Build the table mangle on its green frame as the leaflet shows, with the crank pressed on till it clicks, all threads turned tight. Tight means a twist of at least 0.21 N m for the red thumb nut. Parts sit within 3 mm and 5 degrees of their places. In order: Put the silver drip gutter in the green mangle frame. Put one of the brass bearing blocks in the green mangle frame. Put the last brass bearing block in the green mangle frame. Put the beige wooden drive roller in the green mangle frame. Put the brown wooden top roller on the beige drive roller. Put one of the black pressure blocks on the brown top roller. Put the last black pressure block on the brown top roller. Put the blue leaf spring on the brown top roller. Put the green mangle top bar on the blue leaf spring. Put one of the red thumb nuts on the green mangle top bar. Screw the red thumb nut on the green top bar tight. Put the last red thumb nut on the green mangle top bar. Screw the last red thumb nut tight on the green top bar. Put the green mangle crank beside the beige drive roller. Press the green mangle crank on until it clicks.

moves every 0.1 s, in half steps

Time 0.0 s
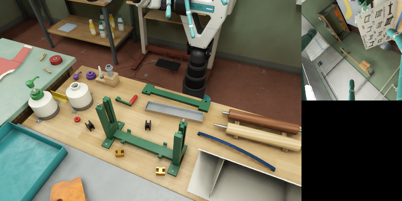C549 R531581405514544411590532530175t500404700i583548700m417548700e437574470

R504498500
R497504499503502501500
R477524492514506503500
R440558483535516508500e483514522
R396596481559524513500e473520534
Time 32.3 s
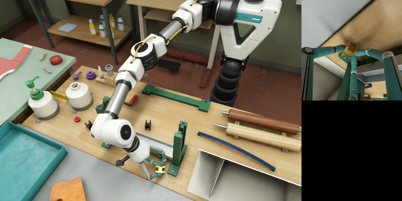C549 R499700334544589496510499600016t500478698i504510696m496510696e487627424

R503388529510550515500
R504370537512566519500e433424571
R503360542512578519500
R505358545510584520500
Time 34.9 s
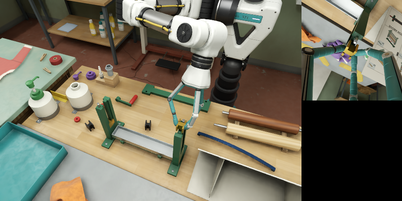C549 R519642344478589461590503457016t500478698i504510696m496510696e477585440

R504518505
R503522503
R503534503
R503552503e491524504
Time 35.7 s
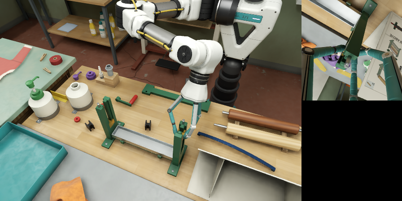C549 R519657345478589461590503457016t500478698i504510696m496510695e476592439

R503592501t500531489i477478485m522479486
R503590501
R505582502
R504566500
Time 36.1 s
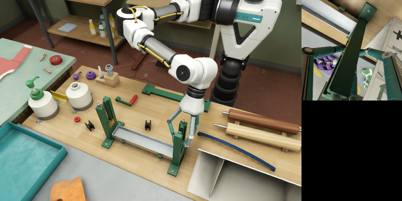C549 R519673345479590461590502457016t500478698i504510696m496510695e475599438

R504546500
R503530501
R503516501
hold
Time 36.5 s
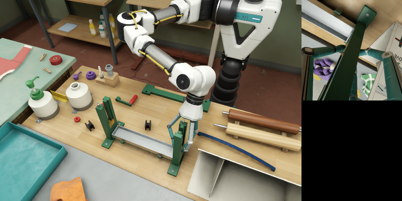C549 R519682345479590461590502457016t500478698i504510696m496510695e475603438

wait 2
Rt500516496i488489494m511489495
R503496501t500499500i500500501m500500501
R503486501i501500500m499500500e499490503
R503472501t500499500i501501500m499501500
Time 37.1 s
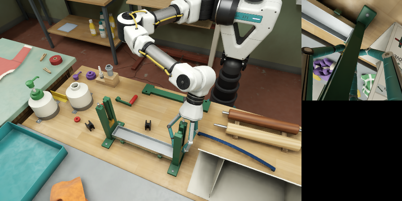C549 R519681345479590461590503457019t500475699i505511697m494511697e475603438

R503446501t500499499i501500499m499501499
R503420501t500498500i502501500m498501500
R503404501t500491500i514505501m486505501
R503396501t500490501i519506503m482505503
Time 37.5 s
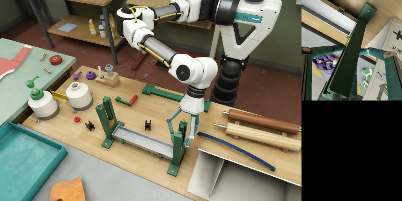C549 R519671345479590461590502457027t500472699i510512697m490513696e475598439

R503392501t500494501i517504503m484504503e507450506
R505392502501500502500t500499501i510502502m491502502
R513402512503494503500t500502500
R526418528506486504500i502500500m497500500
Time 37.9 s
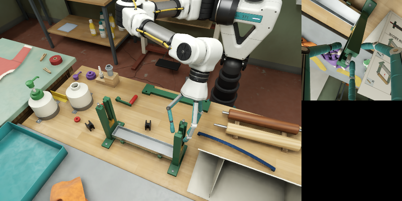C549 R520654345479590461590503457052t500466700i527517700m473517699e476589440

R545442553510474509500
R564464576511462513500t500498500i503501500m497501500
R579484592515452516500t500492500i508504500m493504500
R590498594517448517500t500487500i512507500m488507500e508478499
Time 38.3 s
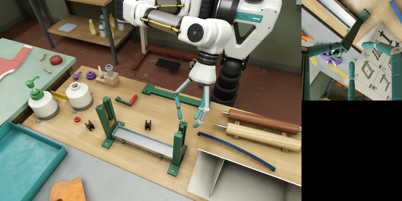C549 R529647356480591462596511475059t500464699i531518700m469518699e476585441

R598514580518446519500t500488500i511506500m489506500
R609530558517444517500m493504500
R616546534517444517500
R621558517518444514500
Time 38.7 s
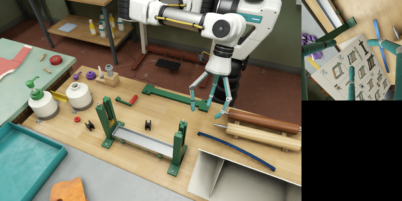C549 R545651367482592465597522508083t500452699i541524700m459524699e481582435

R625564507517444515500
R626566502517444515500
R626566502514444514500e582520414
R626566502514442514500e586520419
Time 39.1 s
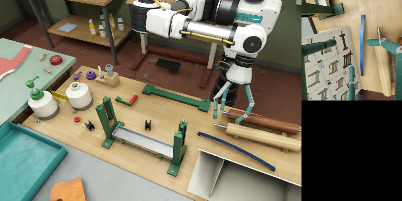C549 R566662368485594469587528540083t500452699i541524700m458524699e494585419

R626566502513442512500
R626566502513442512500
R625566501513442512500
R625568501513442510500
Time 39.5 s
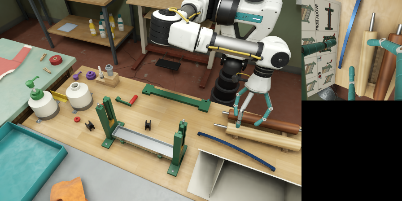C549 R584672368487595472570529565083t500452699i541524700m458524699e510589406

R623564501513444510500
R615562502510446509500
R593548502507456508500
R568534503506468504500
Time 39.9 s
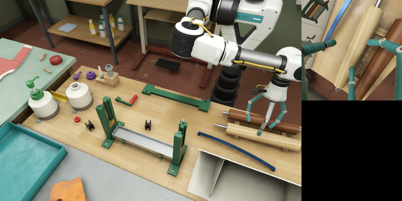C549 R603683368489596475544527586083t500452699i541524700m458524699e527596398

R539518502503482501500
hold
hold
R503500501
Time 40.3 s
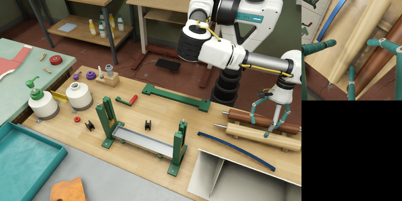C549 R610686369491597476534526590083t500452699i542524700m458524699e530598396

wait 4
R500500500
hold
hold
hold
R503508501
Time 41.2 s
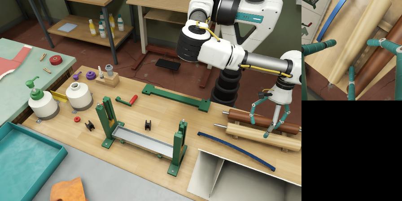C549 R610687369491597476534526590083t500452699i542524700m458524699e530598396

R501520504
R501538504
R501548504
R501554504
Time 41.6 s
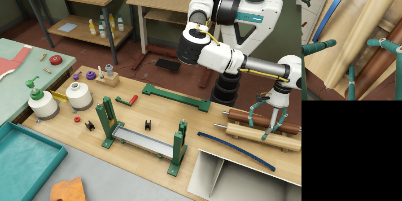C549 R610692369491597476534526590083t500452699i542524700m458524699e530601396

R503552501
R503540501
R503526501t500503500i498499500m502499500
R503514501t500508500i493496500m507496500
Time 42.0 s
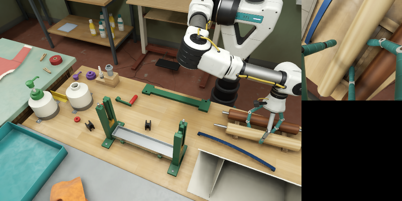C549 R610700369491597476534526590080t500454699i541523700m459524699e531605396

R503506501t500512500i490494500m510494500
Rt500512500i490494500m510494500
Rt500506500i489494500m510494500
Rt500501500i499498500m501498500
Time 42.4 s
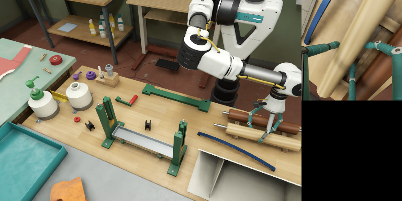C549 R610700369491597476534526590061t500461700i530520700m470520700e531605396

Rt500516496i483488495m517488495
Rt500532491i466478486m535478487
Rt500543486i453471478m546471478
Rt500541486i463471481m536472481
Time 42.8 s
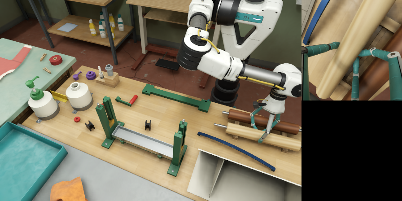C549 R610701369491597476534526590036t500463699i505518693m495518693e531606396

Ri476473486m524473486
Rt500540487i483474489m518474489
Rt500539488m517474489
R503488501
R503480501i484474489m516474489
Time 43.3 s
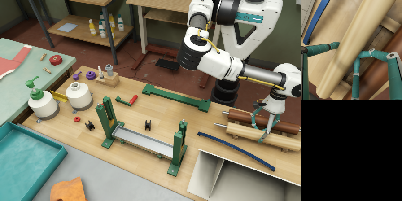C549 R610701369491597476534526590036t500463699i505518693m495518693e531606396

R499462503e493474503
R490444502
R470420501
R444410500t500538488i485473489
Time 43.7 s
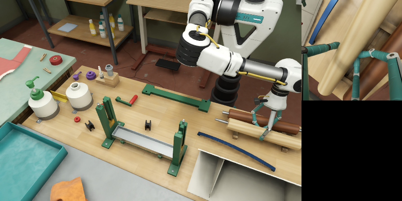C549 R608694369491597476534526591036t500463699i505518693m495518693e529601396

R416404499
R397406500500502500500i485473490m515473490
R386406500
R382406499
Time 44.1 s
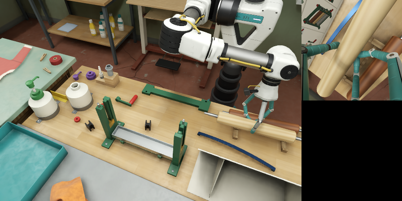C549 R593679368491597476534526590036t500463698i505518693m495518694e513592404

R382404499501502502500
R382404499i486473490
R383406498501502502500e410462582
R383406498t500538489i487473490m514473490e416460588
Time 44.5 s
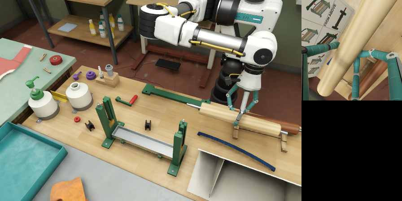C549 R572664368491597476535525590036t500463698i505518694m495518694e496586417

R383406498498504501500
R383404498
R383406498t500537489i488472490m513473490
R383406496501502502500
